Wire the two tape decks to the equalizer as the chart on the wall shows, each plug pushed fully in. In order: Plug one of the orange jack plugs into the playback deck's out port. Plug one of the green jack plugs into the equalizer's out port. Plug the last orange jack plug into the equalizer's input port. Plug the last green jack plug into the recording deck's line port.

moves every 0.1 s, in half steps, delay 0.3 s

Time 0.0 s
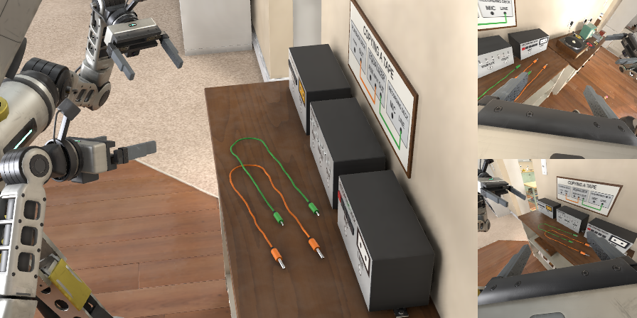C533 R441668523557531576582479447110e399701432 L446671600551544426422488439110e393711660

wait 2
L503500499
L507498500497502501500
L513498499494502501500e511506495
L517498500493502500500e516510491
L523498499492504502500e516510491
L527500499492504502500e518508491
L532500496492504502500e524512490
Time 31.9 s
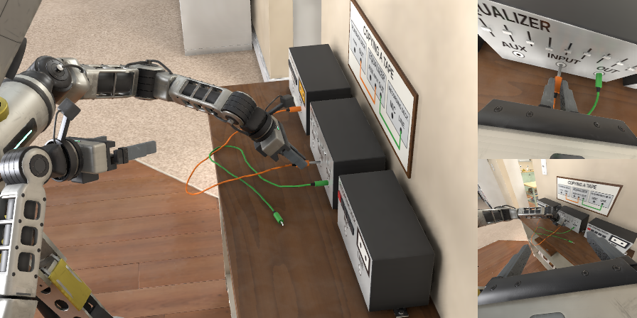C533 R441668523557531576582479447110e399701432 L524740609565576507512499401012e431702649

L525500503
L525500503
L525500503
L520500502
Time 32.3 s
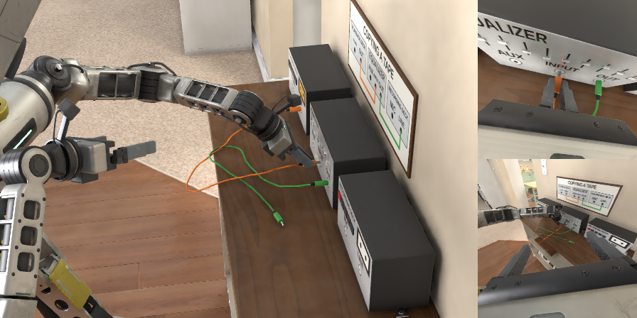C533 R441668523557531576582479447110e399701432 L528740610565576507512499401012e433702647

hold
hold
L504500501
L496500499
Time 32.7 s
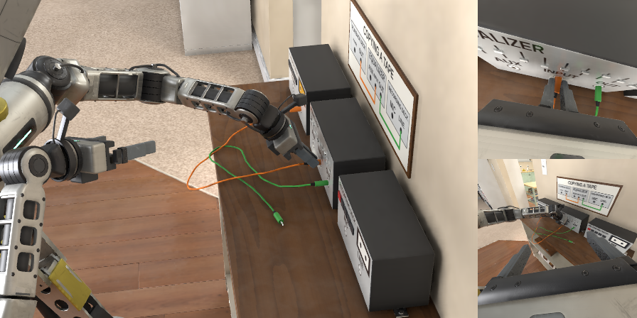C533 R441668523557531576582479447110e399701432 L531740610564576507512499401012e435702645

hold
hold
hold
hold
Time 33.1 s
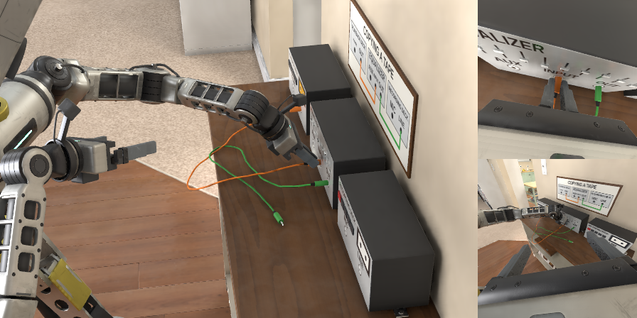C533 R441668523557532576582479446110e399701432 L531740610565576507512499401012e435702646

L496498499499500502520
hold
hold
hold
L498496499500504500500
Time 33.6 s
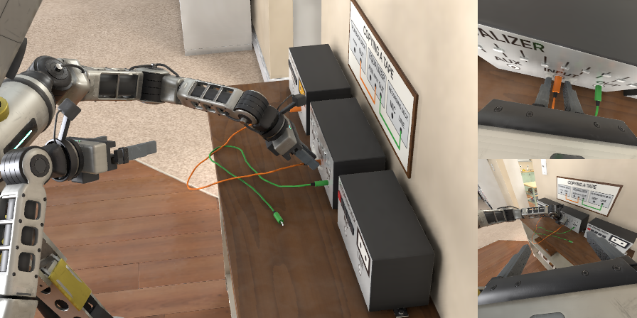C533 R441668523557531576582479447110e399701432 L530740610565576507512499401032e435702646

L495486497501512498500
L491476492501522498500
L484470484500530500500
L479468478500534500500
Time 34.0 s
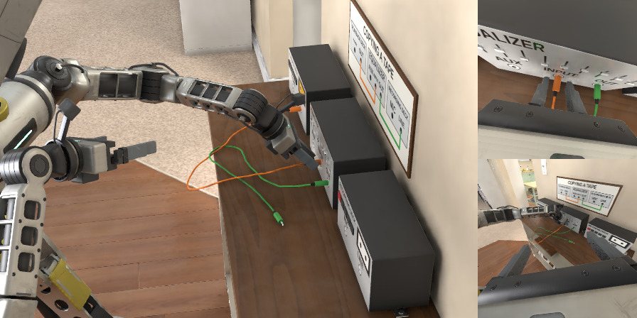C533 R441668523557531576582479447110e399701432 L530739610565576505509499400032e434702646

L476470471500536500500
L472474466500536500518
L468478461500536500500
L465484459500538500500
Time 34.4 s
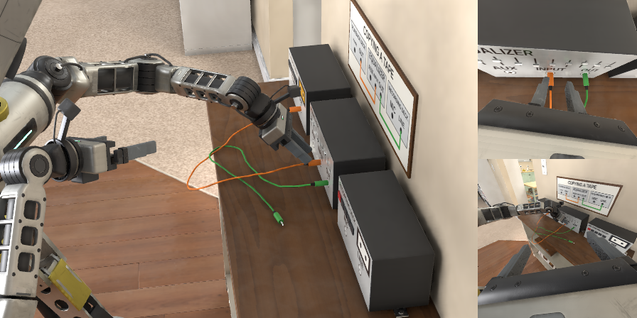C533 R441668523557531576582479447110e399701432 L526733606565575491487500401032e431698651

L465488456500538500500e491484513
L466492455500536500500
L467494453500536500500
L466500455497538501500
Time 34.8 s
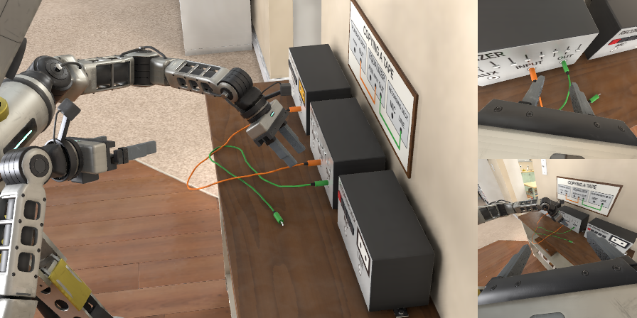C533 R441668523557531576582479447110e399701432 L519728597560575474460500408050e429695654

L467504456497538501500
L472506456500538500500
L474508457500538500500
L477512462500536500500
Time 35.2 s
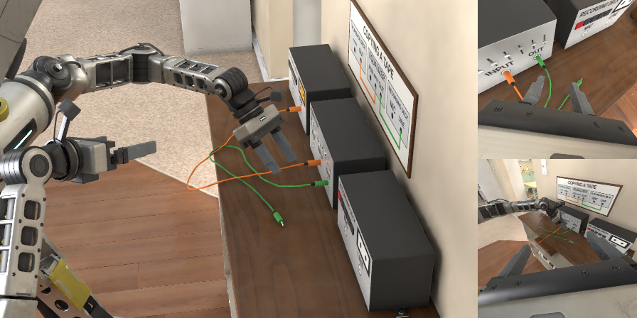C533 R441668523557531576582479447110e399701432 L512728587551575457436499423050e428693656

L482516466500536500500
L489516470500534500500
L494516477498532499500
L497514486498526499500
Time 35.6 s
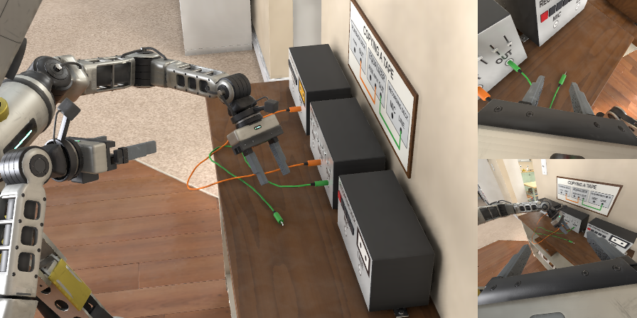C533 R441668523557531576582479447110e399701432 L506730578537575445417500444050e429695654

L500512493500518500500
L502506497500510500500
L501504498
hold
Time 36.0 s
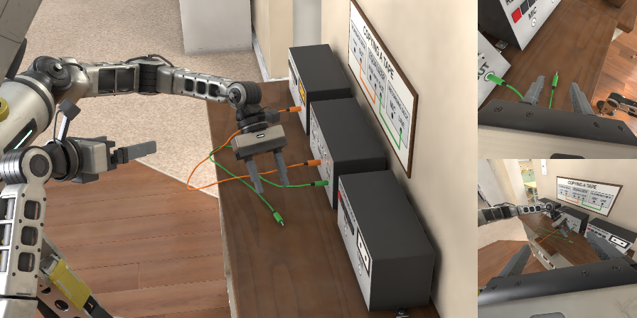C533 R441668523557531576582479447110e399701432 L505733574524574438407500463050e432699650

L500500500
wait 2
L503518492500500500476
L506536485
L509548480
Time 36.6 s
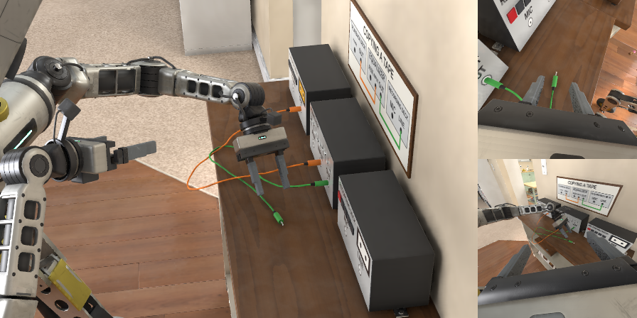C533 R441668523557531576582479447110e399701432 L505734574523574437406500466050e433699649

L508550481
L505546486
L503534492
L501520498
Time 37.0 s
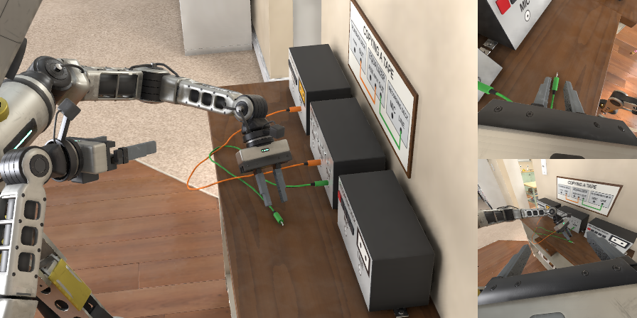C533 R441668523557531576582479447110e399701432 L507742570522574437406499466026e434702646

L500510500
hold
L500500500503500499500
L500500500503500499474
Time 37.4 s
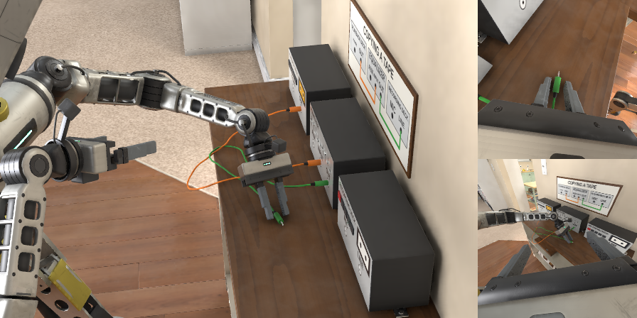C533 R441668523557531576582479447110e399701432 L507748569523574437406500466026e435705644

L501500498500500500500
hold
L500500500
hold
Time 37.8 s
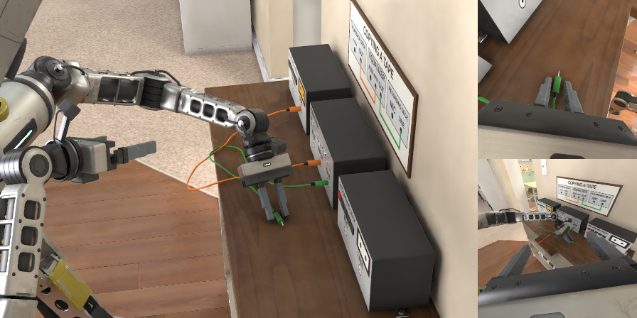C533 R441668523557531576582479447110e399701432 L507748569523575438406500466011e435705643

hold
hold
L499488497499492502500
L501474496498484503500
L502462487498476503500
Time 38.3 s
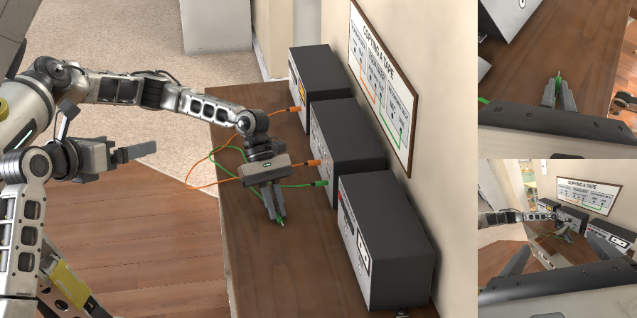C533 R441668523557531576582479447110e399701432 L507748569523575438406500466010e435706643

L506458477497468505500
L511460464497466505500
L514464451497466505500
L517472444494464505500
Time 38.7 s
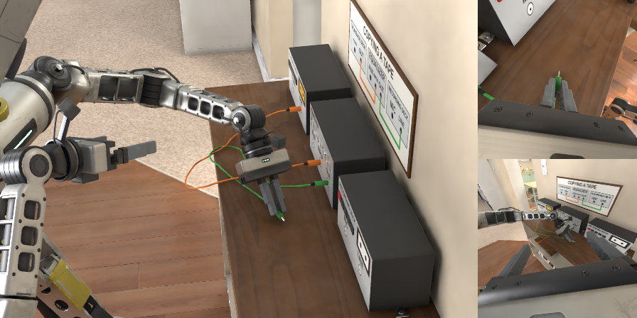C533 R441668524557531576582479447110e399701432 L507743568528575439410498456010e435704645

L522476437494464505500
L525482432495464504500
L528488427495464504500
L528492424494464505500
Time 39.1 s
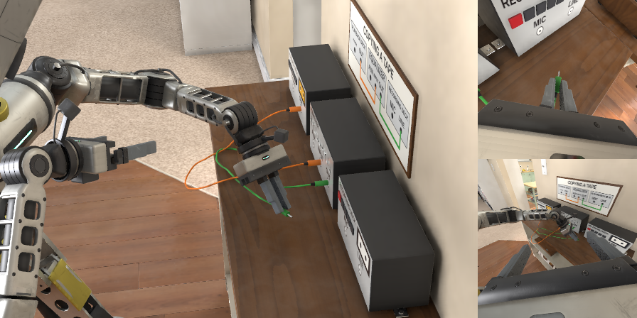C533 R441668523557531576582479447110e399701432 L510736558540574446425493434010e439704640

L531496424495464504500
L532500425493464503500
L533504428493464503500
L532510432493464503500
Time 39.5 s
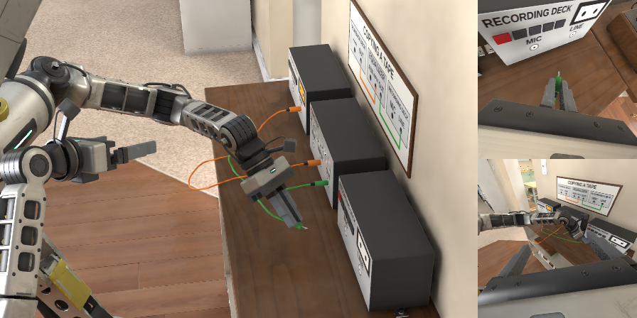C533 R441668523557532576582479446110e399701432 L516733542551574455446487417010e447707624

L532512437493464503500
L530514450494468501500e509484424
L526512462494472501500e509474441
L521512473494474501500e507474454
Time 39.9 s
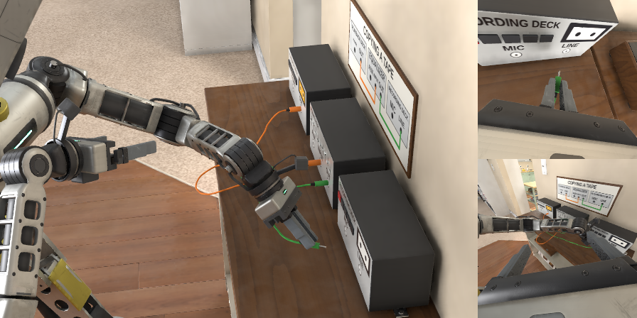C533 R441668523557532576582479446110e399701432 L524734526559573467470482406010e452708603

L519514479496476499500e506478460
L519514486496478499500e505478465
L517512490494478501500e502478465
L513510495496482499500e502482472
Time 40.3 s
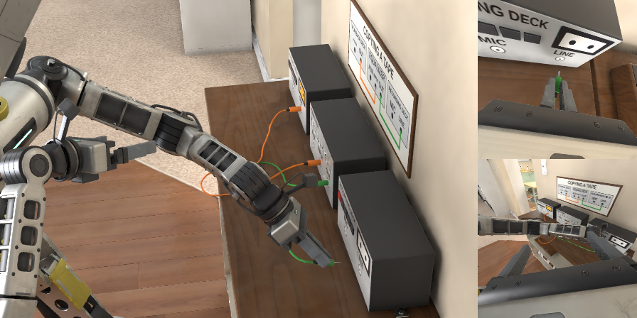C533 R441668523557531576582479447110e399701432 L529736517565573478492478403010e454704589

L510508500497486501500e501488481
L506504502
hold
hold
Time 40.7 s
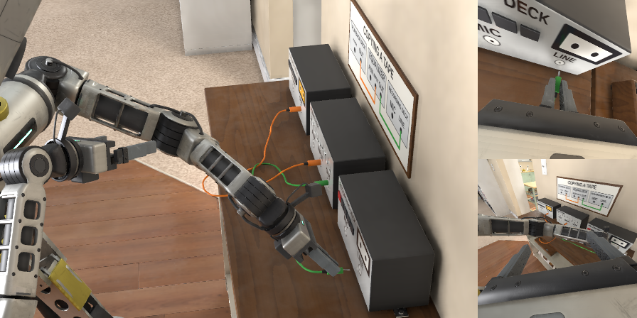C533 R441668523557531576582479447110e399701432 L533739515568572486507475404010e454699582

hold
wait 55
L507500500
L514500500500498500500e501486488
L516500499e502482487
